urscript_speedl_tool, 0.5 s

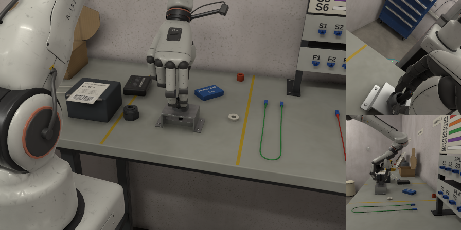R 21 479 897, 2 100 -1, -22 -1 -98, 22, tips 21 45 176, 34 88 178, 9 87 178, -15 61 80, -31 59 72. Camera 1418, 0 51 86, 100 0 0

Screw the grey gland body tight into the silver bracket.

speedl(in_tool([0.003, 0.001, -0.002, 0.00, -0.01, 0.83]), a=5)
rq_move(208)
set_thumb([-0.006, -0.028, 0.007])
set_index([0.003, 0.019, 0.005])
set_middle([0.000, 0.018, 0.005])
set_ring([0.000, 0.000, 0.000])
set_little([0.000, 0.000, 0.000])
